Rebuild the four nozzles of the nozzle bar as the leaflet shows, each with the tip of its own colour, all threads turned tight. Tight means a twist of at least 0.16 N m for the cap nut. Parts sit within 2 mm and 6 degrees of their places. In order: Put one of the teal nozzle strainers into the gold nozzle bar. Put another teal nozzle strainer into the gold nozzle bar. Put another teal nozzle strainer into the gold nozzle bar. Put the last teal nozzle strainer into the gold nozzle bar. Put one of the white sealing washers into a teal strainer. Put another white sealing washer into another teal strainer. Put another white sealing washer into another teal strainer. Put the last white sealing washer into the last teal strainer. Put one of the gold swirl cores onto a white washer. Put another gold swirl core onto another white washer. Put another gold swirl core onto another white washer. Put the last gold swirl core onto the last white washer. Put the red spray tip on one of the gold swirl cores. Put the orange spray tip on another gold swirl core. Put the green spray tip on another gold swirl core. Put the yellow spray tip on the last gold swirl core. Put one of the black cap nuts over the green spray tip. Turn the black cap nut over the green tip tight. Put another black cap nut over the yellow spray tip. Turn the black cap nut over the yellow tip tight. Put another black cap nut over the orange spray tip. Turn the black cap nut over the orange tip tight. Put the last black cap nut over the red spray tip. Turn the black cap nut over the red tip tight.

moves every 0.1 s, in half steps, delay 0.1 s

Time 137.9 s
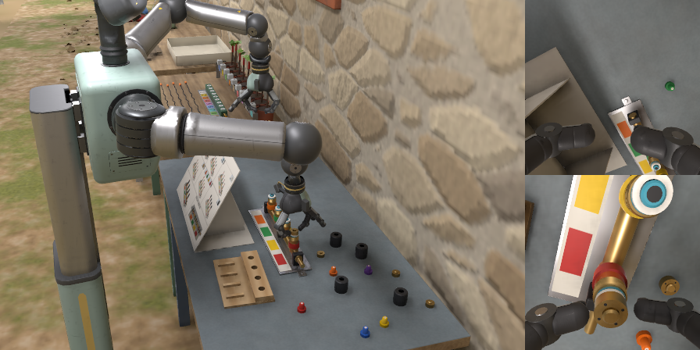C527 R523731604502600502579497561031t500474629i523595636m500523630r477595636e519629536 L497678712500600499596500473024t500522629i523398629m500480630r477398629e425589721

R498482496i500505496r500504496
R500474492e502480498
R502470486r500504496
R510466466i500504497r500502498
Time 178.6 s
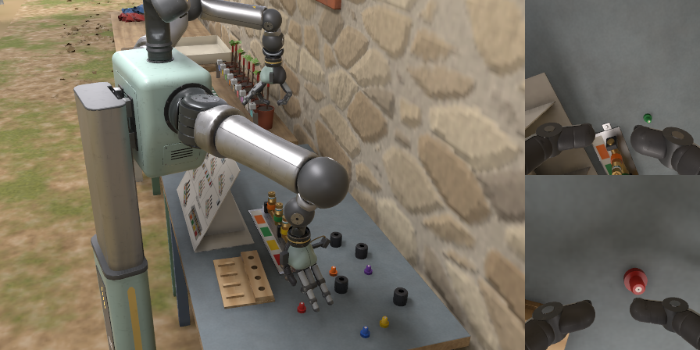C527 R524741549502600498557497418024t500478629i523600631m500520631r477601631e528629490 L509677732500600499599500485024t500522629i523398629m500480630r477398629e436589732

R506516481
R501510492
R498502498498502500500
R498498500
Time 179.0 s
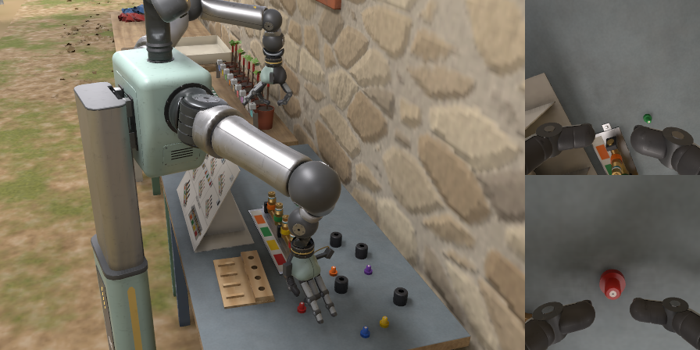C527 R525745544502600498557497418024t500478629i523600631m500520631r477602629e524629485 L509678732500600499599500485024t500522629i523398629m500480630r477398629e436589732

hold
hold
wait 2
R498500502
hold
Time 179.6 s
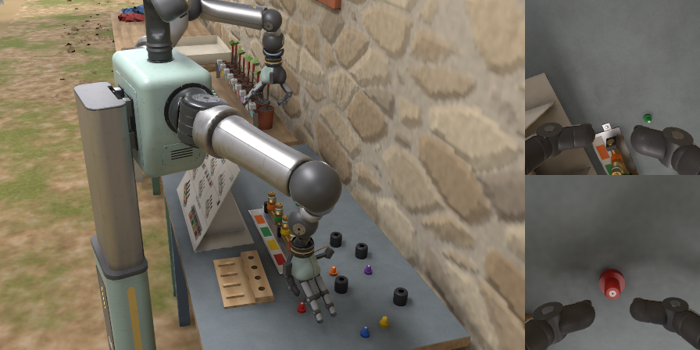C527 R526745545502600497556497417024t500478629i523600631m500520631r477602629e524629486 L509677732500600499599500485024t500522629i523398629m500480630r477398629e436589732

hold
hold
R498508498
R500518498
R502524498
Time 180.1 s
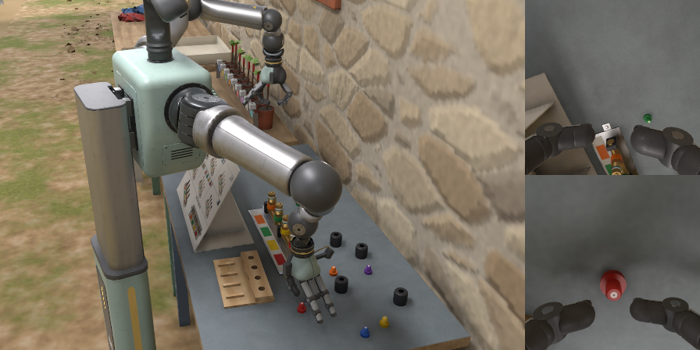C527 R525746545502600497556497417024t500478629i523600631m500520631r477602629e525630486 L509677732500600499599500485024t500522629i523398629m500480630r477398629e436589732

R500524498502500500500e501514506
R498518500e498514502
R496510500
hold
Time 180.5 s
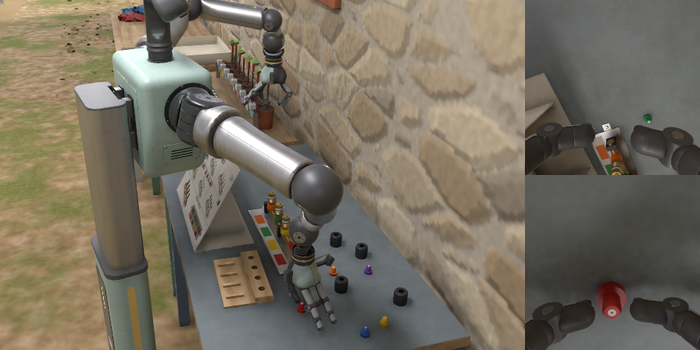C527 R526751544501600498556497417024t500478629i523600631m500520631r477602629e525632487 L509678732500600499599500485024t500522629i523398629m500480630r477398629e436589732

hold
Rt500502500i500502498m500498500
Rt500505500m500495500
hold
Rt500504500m500495500
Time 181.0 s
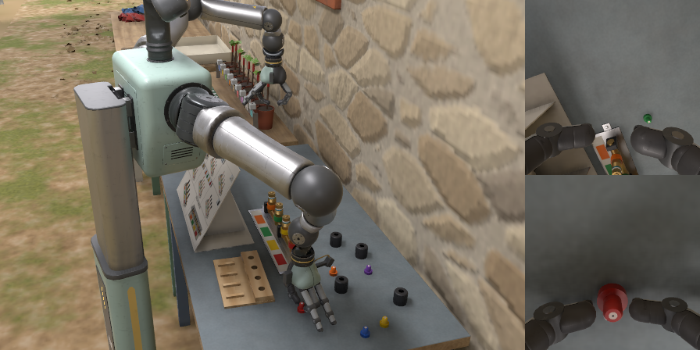C527 R526751544502600498556497417021t500480629i523600632m500519631r477602629e525632487 L509678732500600499599500485024t500522629i523398629m500480630r477398629e436589732

Rt500503500m500495500
Rt500503500m500495500
Rt500503500m500495500
Rt500499499m500499499
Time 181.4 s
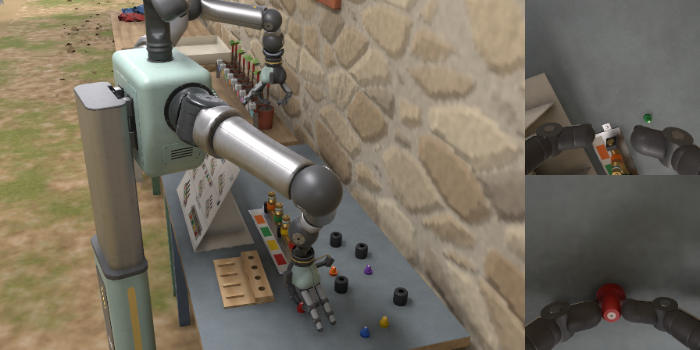C527 R526751544502600498556497417012t500484630i523600632m500513631r477602629e525632487 L509678732500600499599500485024t500522629i523398629m500480630r477398629e436589732

Rt500501498i500502498m500496498r500499501
Rt500503497i500499501m500494496r500495505
Rt500505497i500495504m500492496r500494505
Ri500493505m500493496r500494505
